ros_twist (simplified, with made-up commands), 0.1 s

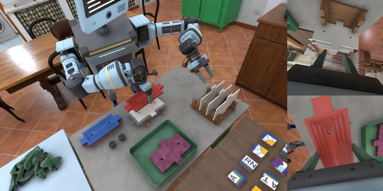R 484 62 151, 1 0 -100, 97 25 1, 100. L 583 409 194, 75 18 -64, -24 97 -1, 52. Base. Camera 1068 -92 810, -66 17 -73, 39 91 -14

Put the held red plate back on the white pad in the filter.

right_twist: {linear: {x: 0.000, y: 0.000, z: 0.000}, angular: {x: 0.00, y: 0.00, z: 0.00}}
right_gripper: {position: 0.090}
left_twist: {linear: {x: 0.009, y: 0.001, z: -0.006}, angular: {x: 0.00, y: 0.00, z: 0.00}}
left_gripper: {position: 0.052}
cmd_vel: {linear: {x: 0.000, y: 0.000}, angular: {z: 0.00}}
